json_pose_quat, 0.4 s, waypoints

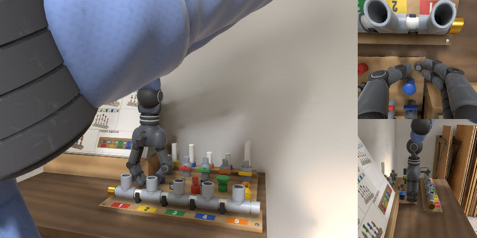R 632 40 861, -1 3 -100, -20 98 3, 23, tips 0 -24 176, 15 22 178, -15 22 178. Camera -35 -471 1168, 85 51 -14, 51 -86 -1
{"arm": {"position": [0.632, 0.040, 0.861], "rotation": [0.002, 0.102, -0.995, -0.017], "gripper": 0.023, "thumb": [0.000, -0.024, 0.176], "index": [0.015, 0.022, 0.178], "middle": [-0.015, 0.022, 0.178]}}

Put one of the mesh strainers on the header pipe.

{"arm": {"position": [0.632, 0.039, 0.857], "rotation": [0.001, 0.102, -0.995, -0.017], "gripper": 0.010, "thumb": [0.000, -0.018, 0.176], "index": [0.015, 0.014, 0.178], "middle": [-0.015, 0.014, 0.178]}}
